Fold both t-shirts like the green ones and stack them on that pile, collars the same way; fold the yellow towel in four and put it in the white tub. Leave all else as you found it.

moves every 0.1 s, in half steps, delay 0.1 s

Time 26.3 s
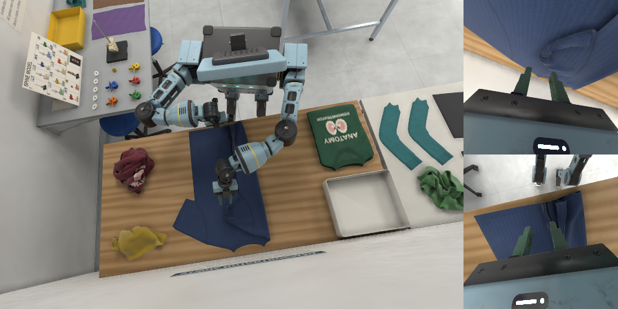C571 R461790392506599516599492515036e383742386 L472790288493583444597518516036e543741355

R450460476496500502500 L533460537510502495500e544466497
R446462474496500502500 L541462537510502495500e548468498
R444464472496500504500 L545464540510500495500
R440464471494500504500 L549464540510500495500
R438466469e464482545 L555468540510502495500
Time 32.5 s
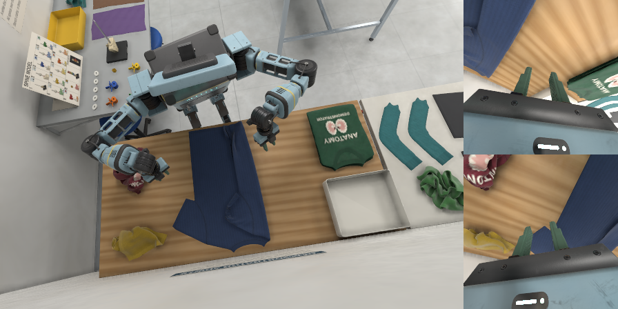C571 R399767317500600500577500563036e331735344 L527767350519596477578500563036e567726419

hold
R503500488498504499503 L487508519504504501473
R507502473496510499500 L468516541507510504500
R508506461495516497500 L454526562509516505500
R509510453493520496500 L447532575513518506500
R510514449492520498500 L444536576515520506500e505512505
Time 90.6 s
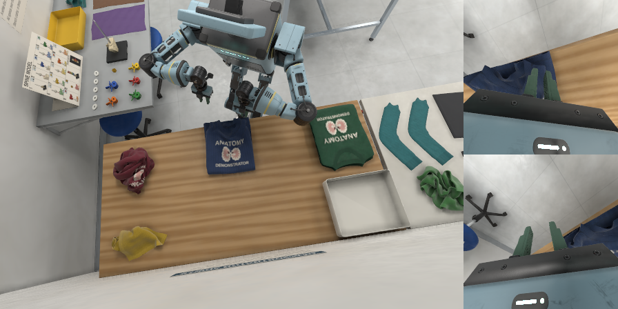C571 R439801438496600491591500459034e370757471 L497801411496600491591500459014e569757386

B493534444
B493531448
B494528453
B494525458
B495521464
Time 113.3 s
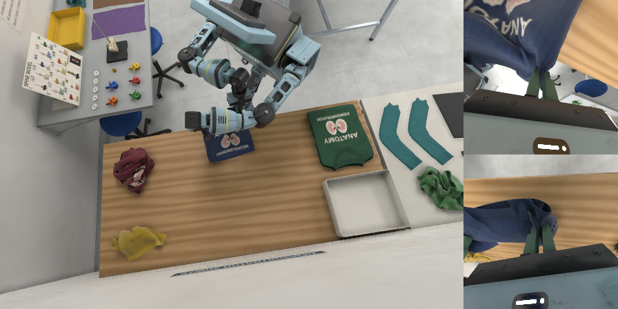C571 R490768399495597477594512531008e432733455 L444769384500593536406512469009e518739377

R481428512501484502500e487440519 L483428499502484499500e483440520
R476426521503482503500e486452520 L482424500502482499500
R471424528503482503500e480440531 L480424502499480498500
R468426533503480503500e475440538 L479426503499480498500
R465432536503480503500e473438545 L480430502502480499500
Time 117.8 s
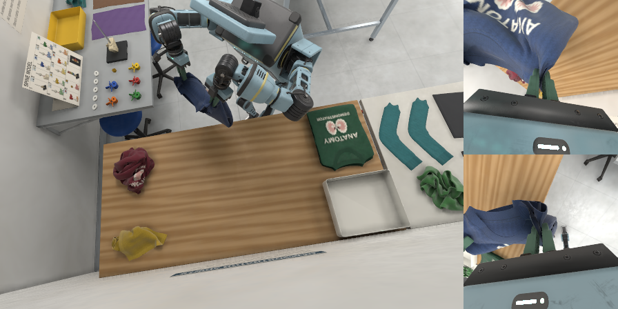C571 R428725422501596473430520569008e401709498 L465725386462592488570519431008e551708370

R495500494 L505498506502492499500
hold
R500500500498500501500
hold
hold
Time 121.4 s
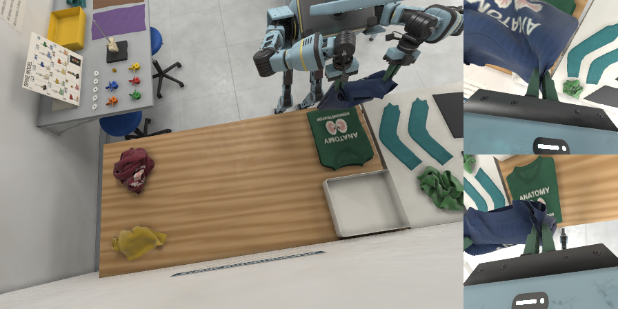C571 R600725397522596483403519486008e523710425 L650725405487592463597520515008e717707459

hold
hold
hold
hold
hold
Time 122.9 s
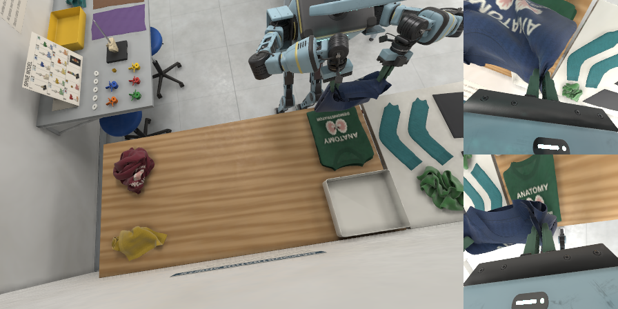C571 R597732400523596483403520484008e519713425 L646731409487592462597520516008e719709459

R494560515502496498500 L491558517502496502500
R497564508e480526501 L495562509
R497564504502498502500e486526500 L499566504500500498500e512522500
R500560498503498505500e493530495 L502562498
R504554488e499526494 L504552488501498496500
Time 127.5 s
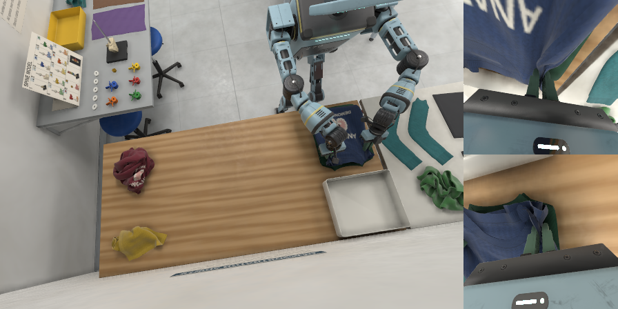C571 R605805346512599490402510483008e557748417 L654804355497593464598510518008e697746439

hold
hold
R495506495500500500532 L506508499500498498532
R491504495 L510506500500500500500
R488502496 L512504500
R490496498 L510496502
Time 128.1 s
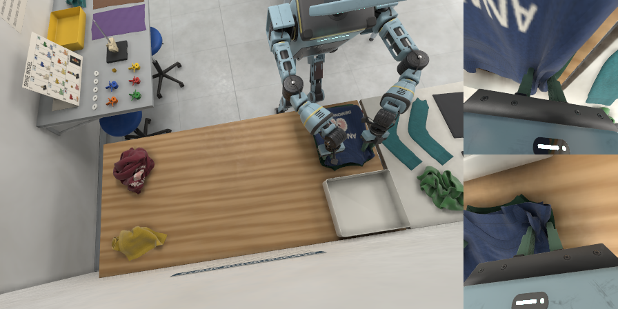C571 R603805345512599490402510483031e557748416 L656805355497593464598510518035e698746440

R490494500 L510494503
R490496498 L510496502
hold
L502498500
L502498500
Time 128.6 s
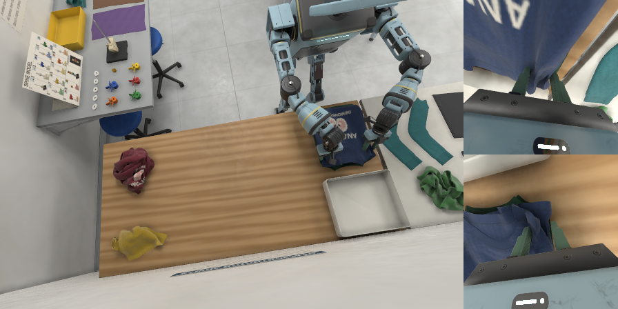C571 R601804345512599490402510482040e554748416 L658805355497593464598510518040e700746440

hold
hold
hold
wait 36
R480486499 L519488507502500500500
R460472500502502500500 L536474514
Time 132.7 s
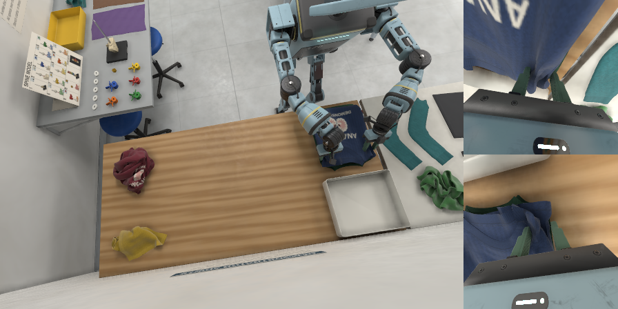C571 R601804345512599490402510482040e554748416 L658804356497593464598510518040e700746440

R451458503500514500500e444474495 L542458519503500496500
R456452509500528500500 L535452524505502495500
R459448514500534500500 L531448525505502495500
R465450519500536502500 L527450524505502495500e524466514
R470450522500536502500 L523450522505504495500e519466511
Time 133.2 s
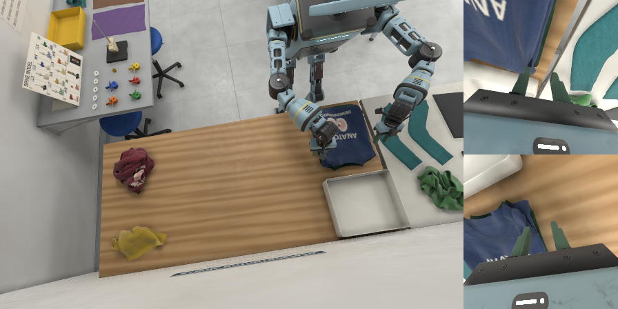C571 R589792347509599488400509503040e540742416 L668792361500595467598506517040e708740444

R472454524500536502500 L521454521505504495500e515468510
R474458524500536502500 L517458521505502495500e513476510
R478462525500536500500 L517462521503502494500e513476510
R480472523500536498500 L517470523503502494500e516484513
R481472519499536496500 L515472523502500498500e518488513
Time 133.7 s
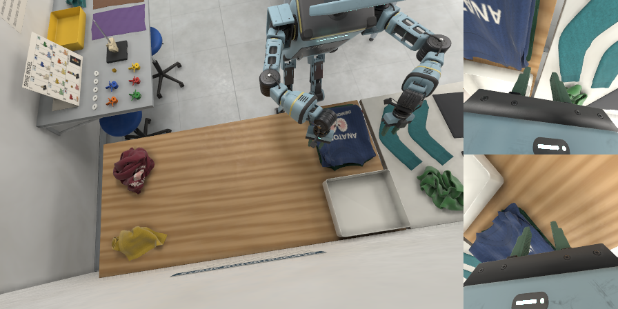C571 R582780354503599485407508536040e529736417 L673780367504595470599500514040e713732447

R479480521501534496500 L514480524e518488513
R481476521501534494500 L514474524502500500500e520488515
R484478522499536494500 L514476524e520490515
R484486524501536494500 L512486526504500501500e520496515
R485476520499534492500e472488510 L512478524e518490517
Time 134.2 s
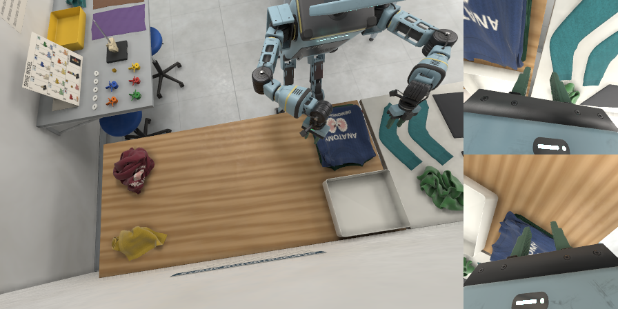C571 R577774360503599484425513565040e521734419 L677774374504596472599500515040e718729451

R483482520499534494500 L512484526e518490515
R487482520499534494500 L512480526502500500500
R486488522501536494500 L512488526
R487486520499536494500 L510484524
R487486520499534494500 L509486524502500498500
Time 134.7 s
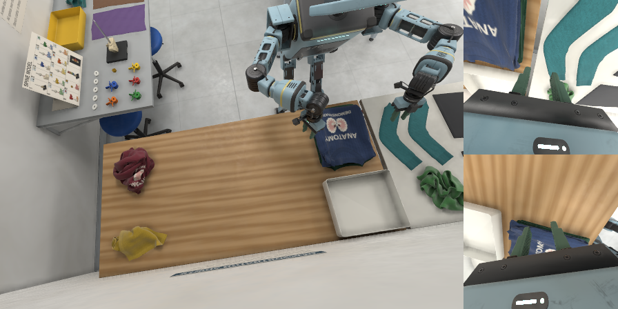C571 R573769366503598482451517586040e514732422 L680769381504596474599500515040e724727456

R487486520499534492500 L509488524
R489486521499534492500 L509488524502500500500
R489488521501536494500 L509488524
R489488519501536494500e484488510 L507488523502500500500
R489488519499534494500 L505488521
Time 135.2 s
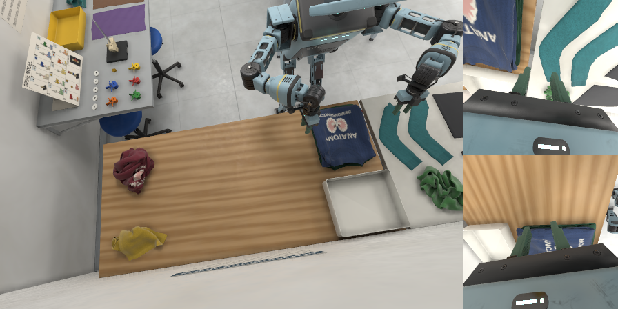C571 R570766371503598481483519597040e508731425 L683766387504597475599500515040e728726460

R489488519499534494500 L505488519502500500500
R489492519501534494500 L503490521
R489490517501536492500 L505488521502500500500
R491490517501536492500 L505490519
R491490517501534492500 L503490519502500500500
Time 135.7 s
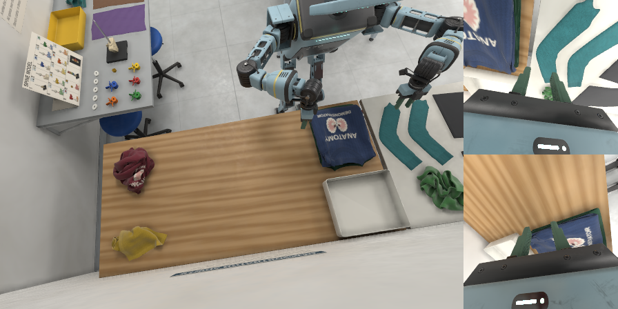C571 R567763376503598480517519597040e504729427 L684763393504597477599500515040e730724463

R491490517501534492500 L503490519504500501500
R491490517501534492500 L503490519
R492490515501534494500 L503492517
R492492515501534494500 L503492517
R492492515501536492500e487492508 L503492519502500500500
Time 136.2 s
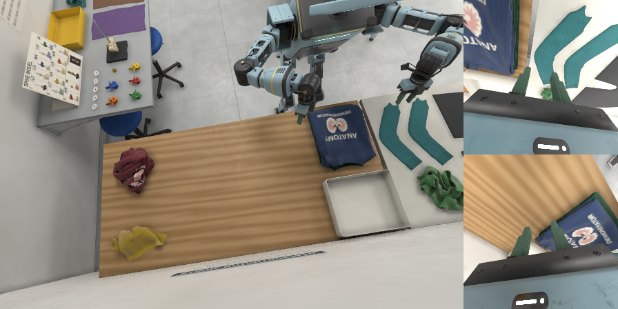C571 R565760381503598480548516586040e501729429 L685760398504598478599500515040e732723466

R492492515501536492500e488492512 L503492517
R494492515501534492500e489496508 L503492517502500500500
R494494515501534494500e489498508 L502494516
R494494515501534494500 L502494514502500500500
R494496513501534494500 L502496514
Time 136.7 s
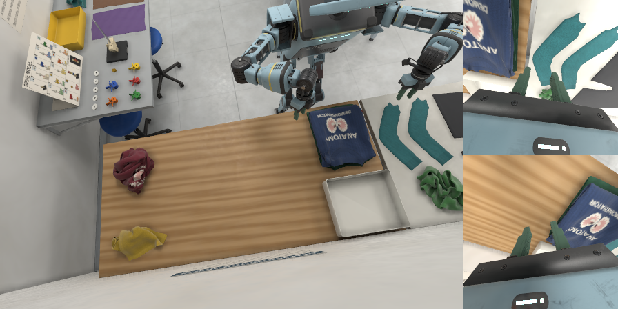C571 R563758385503598480575511566040e498728431 L685758403503598479599500515040e734723469

R497496510501526494500 L502494510502500500500
R497496508501518496500 L501496508
R497498504500510498500
hold
hold
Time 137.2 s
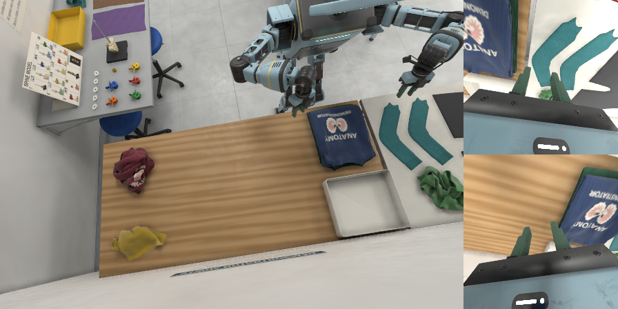C571 R562757387503598480586508551040e496728432 L686757405503598481599500515040e735723470

hold
B500499500
B501497499
B502495498
B503493498
B503491497
B504489497
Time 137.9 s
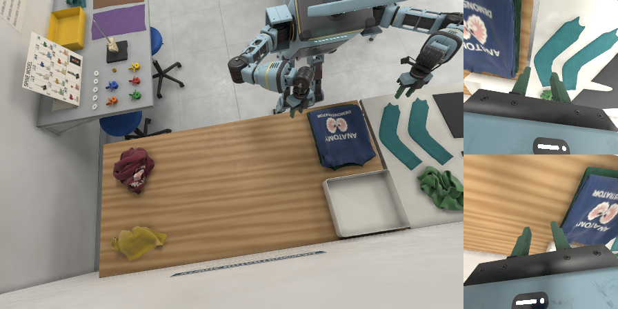C571 R559757386503598480586508550040e494728432 L683757403503598481599500514040e733723468

R500500500 B505487496
B505485495
B506483495
B507481495
B507480494
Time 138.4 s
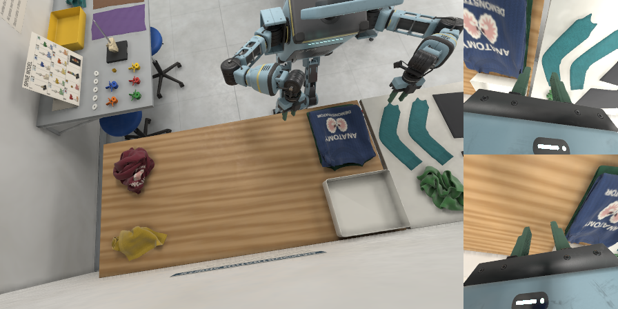C571 R549757383502598480587508549040e486728430 L673757398503598481599500513040e725723462

B507478493
B508476492
B509474492
B510473492
B510472491
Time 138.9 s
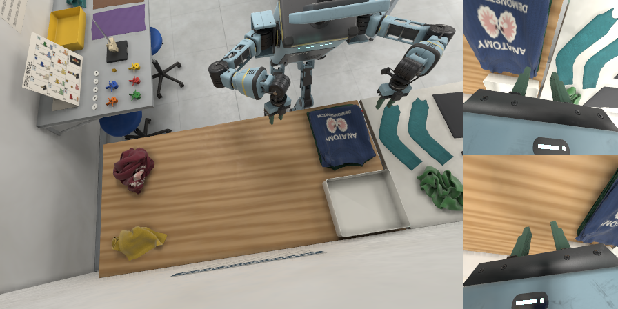C571 R533757378502598480588508546040e472728427 L658757390502598480600500510040e712723453

B511470491
B511469490
B511467490
B512466489
B512465489
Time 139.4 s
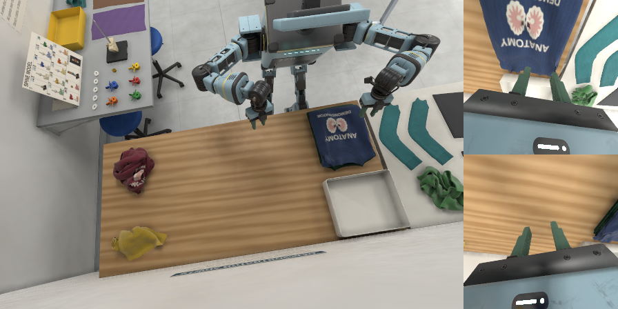C571 R512757372501598480590508543040e453728424 L637757379501598480600500506040e693723441

B512464489
B513463489
B513462489
B513462488
B514461488
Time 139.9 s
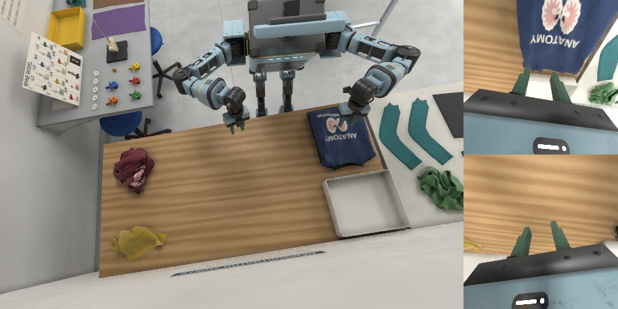C571 R486757367500598480592508539040e430728421 L611757368501598480600500502040e671723428

B514461488
B514460488
B514460487
B514459487
B514459488
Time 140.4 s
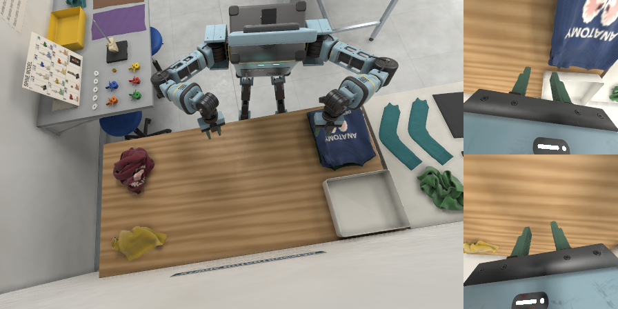C571 R458757362499598480593508535040e405728418 L583757358500598480600500497040e646723414

L500500500 B514459488
B514460487
B514460487
B514460488
B514460488
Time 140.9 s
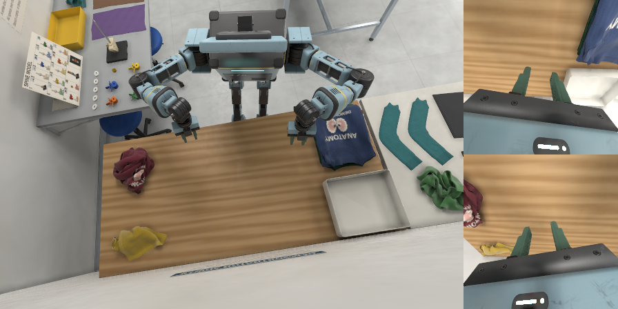C571 R430757358498598480595508530040e379728417 L555757348499598480600500492040e620723402

B513460488
B513461488
B513462488
B513463489
B513464489
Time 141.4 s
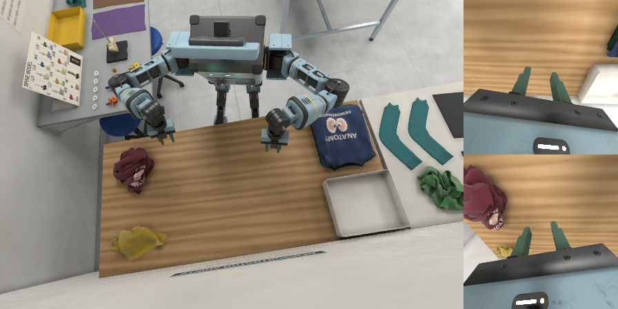C571 R402757356497598480596508526040e354728418 L526757340498598481599500488040e594723391

B512465489
B512466489
B512467490
B511468490
B510469491
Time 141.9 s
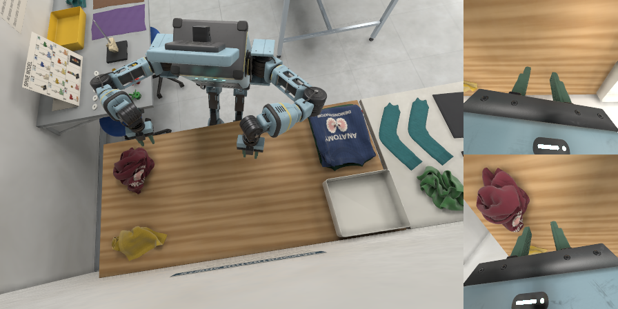C571 R378757355497598480597508522040e332728419 L501757334497598481599500484040e570723382

B510471491
B510473492
B509474492
B509475492
B508477493
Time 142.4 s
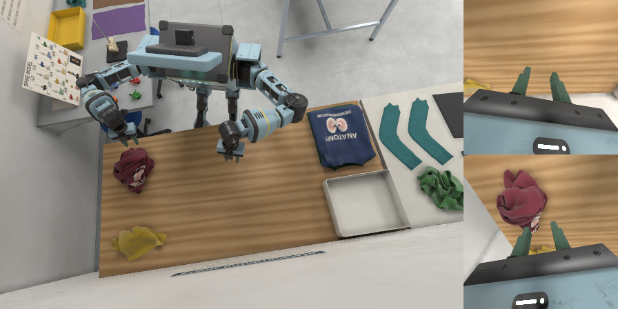C571 R358757355496598481598508519040e314728420 L481757330496598481598500481040e551723376

B507479494
B507481494
B507483494
B506484495
B505486496
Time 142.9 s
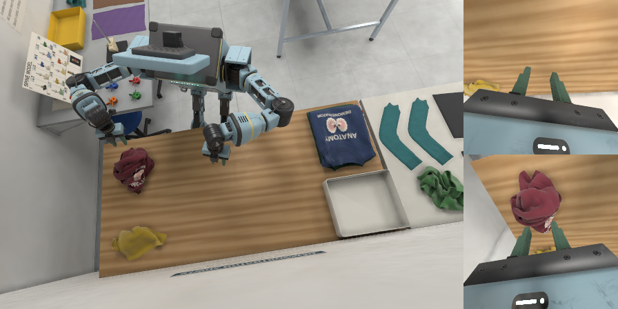C571 R344757356496598481598508517040e300728422 L466757328496598481598500478040e537723371

B504488497
B503491497
B502493497
B502494498
B502496499
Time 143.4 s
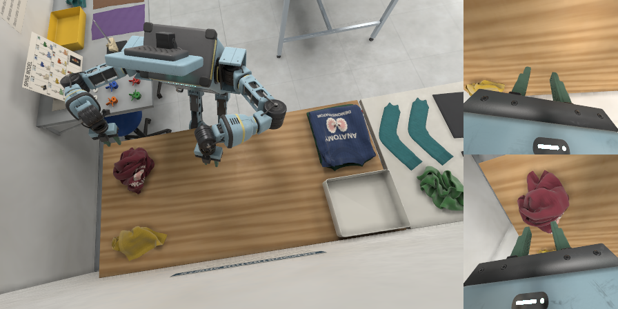C571 R337757356495598481598508515040e294728423 L459757327496598481597500477040e529723369

hold
hold
hold
hold
hold
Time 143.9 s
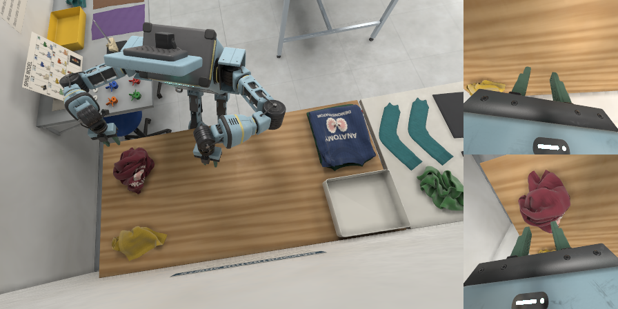C571 R336757356495598481598508515040e292728423 L458757327496598481597500477040e528723369

hold
hold
R507506478500502498540 L517500512500502498500
R513516452501504498540 L533502525499504496500
R521528431503504497536 L551502535499504496500
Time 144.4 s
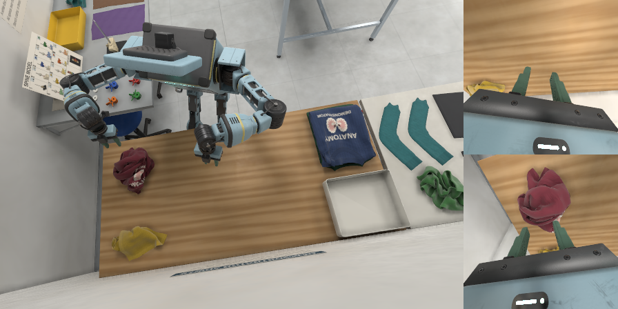C571 R337758353496598481599507514055e293728421 L460757329497598481597499476040e529723369

R524538418503506495500 L564504545501506494500
R522548419503506493500 L569506550501508494500
R521552421503506493500 L567508548501508494500
R519556430501508496500e543520455 L567508548501506494500
R518560436501508496500e542518459 L567508548501506494500e551512554
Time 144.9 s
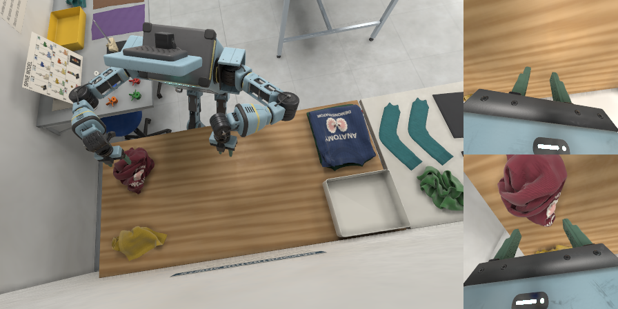C571 R343770332500599485600501509084e305732407 L477759341500598480595494470040e543726380

R515564441501504496500 L569508550501508494500e553516562
R514568445501502498500 L569508548501510496500e550518566
R512580454504502499500 L569514548501512496500
R511584460 L566512546501514496500
R508590472502500500500 L557508540501510498500
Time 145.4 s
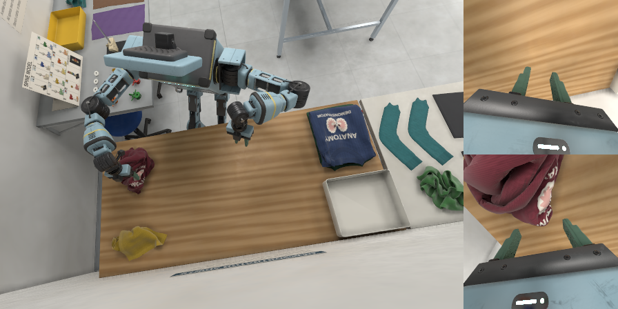C571 R346789317502599488600499505084e317739396 L496762354503598480592489461040e557732397

R502588483 L544504531
R500572492 L527502520
R501550498 L515500513
R500524500 L507498504
R500508500
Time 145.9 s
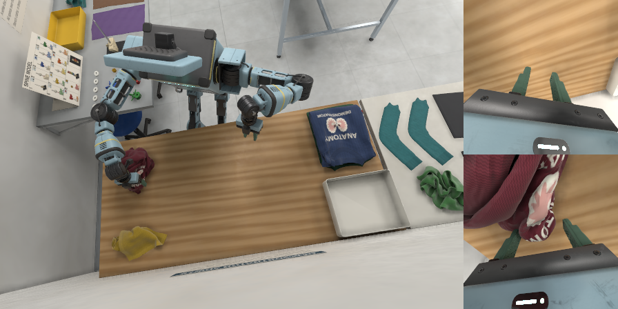C571 R347808314502599488600499505084e322750394 L505762361503598480590489458040e563736410

L500500500
hold
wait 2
R498500500500500500460
R498500500500500500460
R500500500500500500460
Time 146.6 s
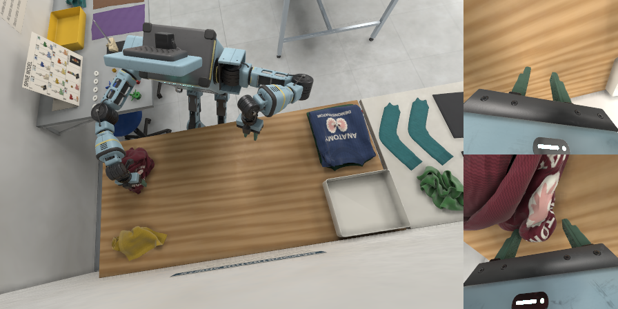C571 R347808314502599488600499505074e322750394 L505762361503598481590489458040e564736410

R502500500500500500490
R502500500500500500490 L500500500500502500500
R500500500500500500490
R498500500500500500490e500492498
R500500500500500500490
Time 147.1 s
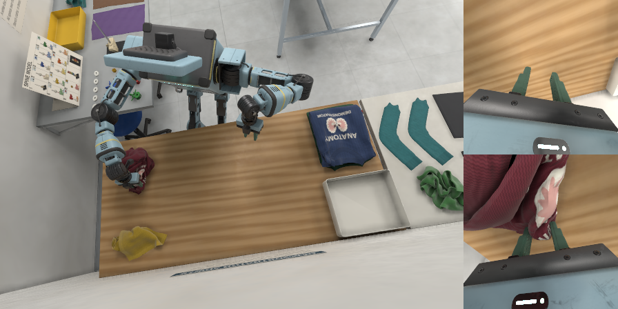C571 R347808314502599488600499505035e322750394 L505762361503598481590489458040e564736410

R500500500500500500490
R500502500500500500490
R500500500500500500490
R500500500500500500492
R500500500500500500493
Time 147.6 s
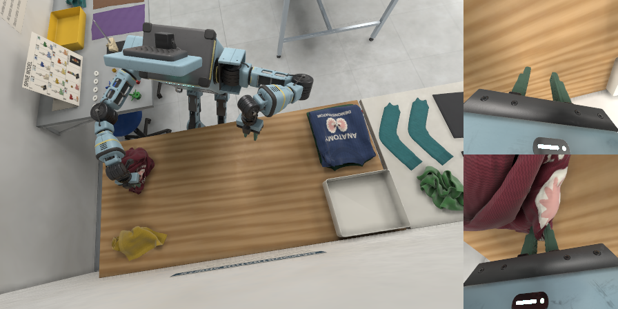C571 R347808314502599488600499505014e322749394 L505762361503598481590489458040e564736410

R500500500500500500495
hold
hold
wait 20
R504478501496496499500
R507452503492492500500
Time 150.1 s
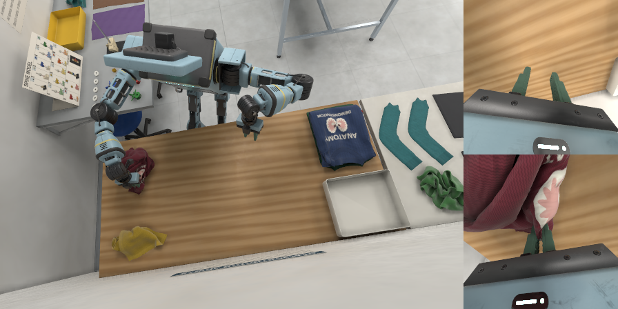C571 R347808314502599488600499506008e322749394 L505762361503598481590489458040e564736410

R510424506487488499500
R516406509483486498500
R518400508481486498500e468456520
R518400508483484498500e475456518
R521400510483484496500e477462518
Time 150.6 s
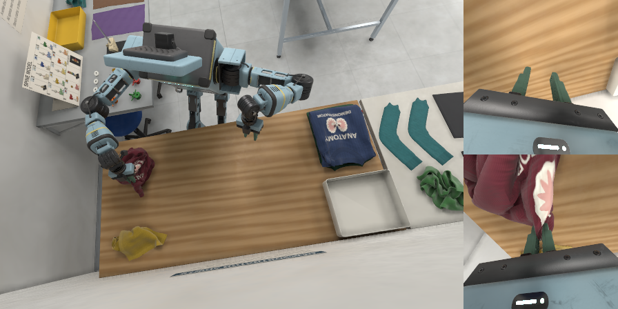C571 R351785316505596474598500518008e315741398 L505762361503598481590489458040e564737410

R521400510480486494500e479464517
R523404509478488495500e480468519
R525398509477488491500e482468519
R527402510477488491500e485474516
R527398510475488491500e486472518
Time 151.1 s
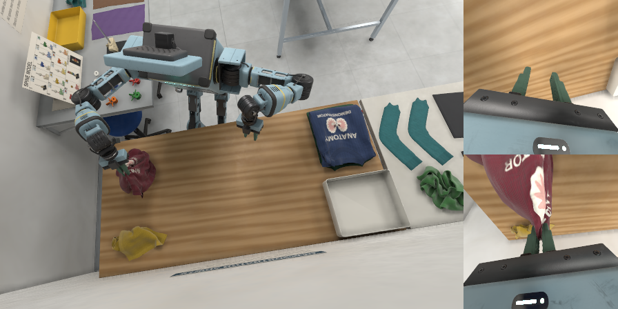C571 R357758318515589457595499530008e309732403 L505762361503598481590489458040e564736410

R529400512477488489500e489472515
R529398512477490489500
R531402511477490491500
R533400511475488491500
R533400511475488489500
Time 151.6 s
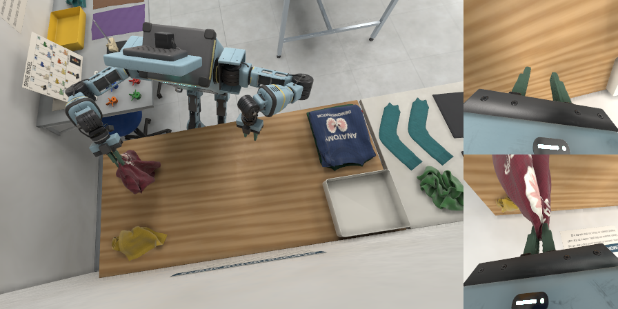C571 R365730321527575440592498539008e306724407 L505762361503598481590489458040e564736410

R535400510475488489500e502472508
R537400510477490491500
R537400510477490491500
R539404507479490488500
R541404507481492488500
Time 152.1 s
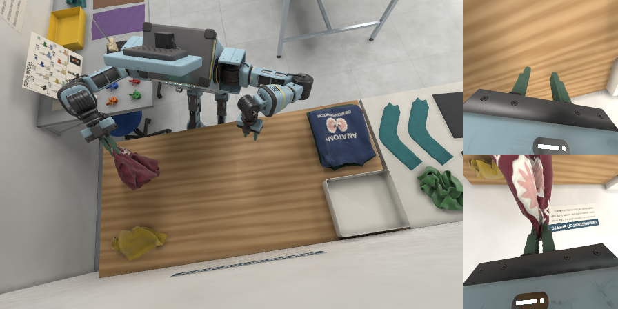C571 R375703324540557428588500548008e308717407 L505762361503598481590489458040e564736410

R543404507481492488500e525466494
R545404506481492488500e528462496
R547406508483492488500
R549404507481492488500
R550406505481494488500
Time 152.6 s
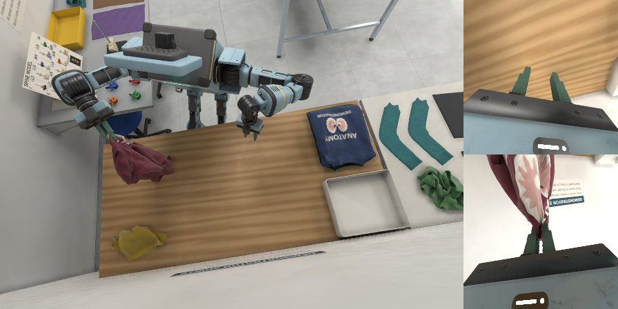C571 R387677326550540423584499555008e316708405 L505762361503598481590489458040e564736410

R554406504481494488500
R557406505481492488500
R555410506483492488500e547464497
R542430505486494491500
R530452503488496494500
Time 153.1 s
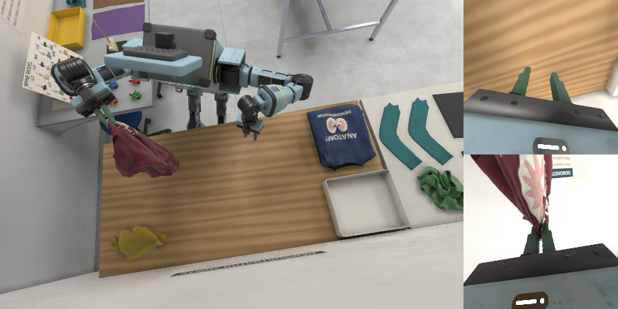C571 R401652327559521422580499560007e329698403 L505762361503598481590489458040e564736410

R515476501
hold
hold
hold
hold
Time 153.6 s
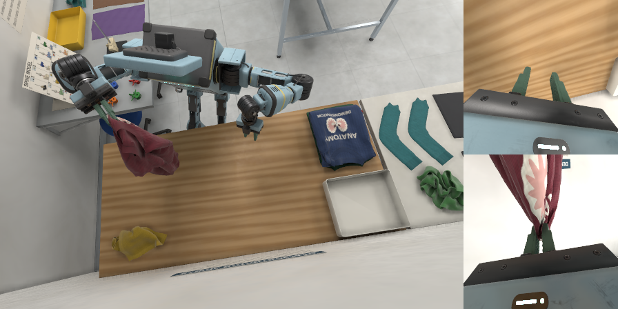C571 R404647327560517422580500560007e333696403 L505762361503598481590489458040e564736410

E500490
E500465
E500433
E500409
E500404
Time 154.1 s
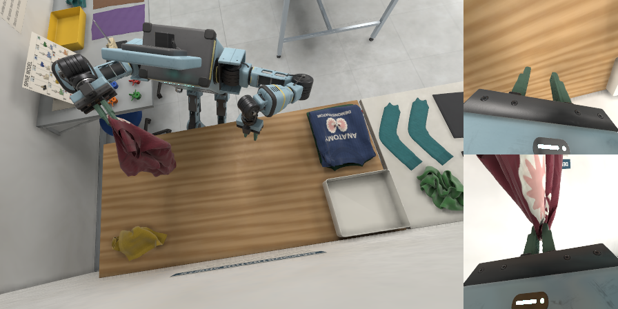C571 R404647327560517422580500560007e333696403 L505762361503598481590489458040e564736410

E500422
hold
hold
hold
hold
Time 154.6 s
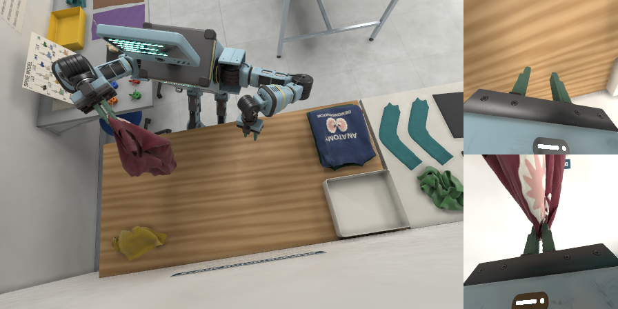C571 R404647327560517422580500560007e333696403 L505762361503598481590489458040e564736410

hold
hold
hold
hold
hold
